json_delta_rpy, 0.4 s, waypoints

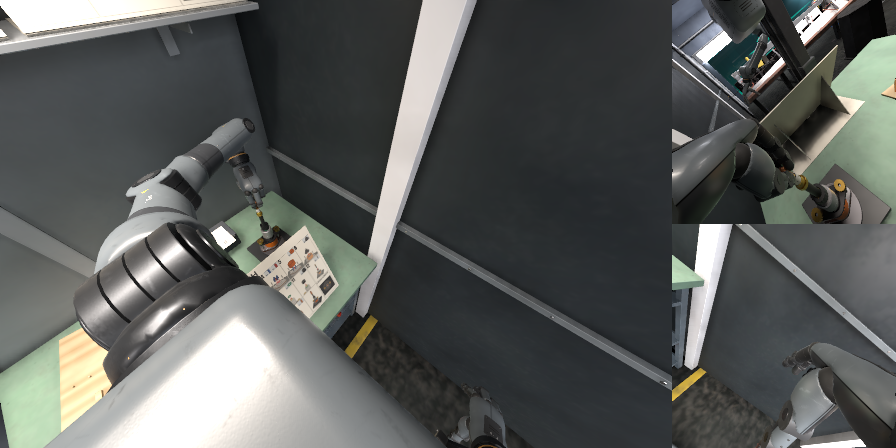R 288 -199 943, 0 1 -100, 100 0 0, 96, tips 17 -13 122, 29 106 123, 6 107 125, -18 107 121. L 342 619 1083, -2 -4 -100, 24 97 -4, 1, tips 17 -37 123, 24 -54 125, 6 -54 124, -14 -43 56. Base. Head 40 52. Camera 109 49 1655, 48 40 -78, 64 -77 0

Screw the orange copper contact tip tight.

{"right": {"position": {"x": -0.3, "y": -0.2, "z": 0.2}, "rotation": {"roll": 0.1, "pitch": -0.1, "yaw": 0.0}, "thumb": {"thumb_x": 0.0, "thumb_y": 0.1, "thumb_z": 0.0}, "index": {"index_x": 0.0, "index_y": -0.1, "index_z": 0.0}, "middle": {"middle_x": 0.0, "middle_y": -0.1, "middle_z": 0.0}, "ring": {"ring_x": 0.0, "ring_y": -0.1, "ring_z": 0.0}}, "left": {"position": {"x": 0.0, "y": 0.3, "z": 0.8}, "rotation": {"roll": 0.0, "pitch": -0.2, "yaw": 0.1}, "grip": 0.00, "thumb": {"thumb_x": -0.7, "thumb_y": -2.5, "thumb_z": -0.6}, "index": {"index_x": 0.0, "index_y": 2.1, "index_z": -0.8}, "middle": {"middle_x": 0.0, "middle_y": 0.6, "middle_z": -0.9}, "ring": {"ring_x": 0.1, "ring_y": -0.1, "ring_z": 0.8}}}
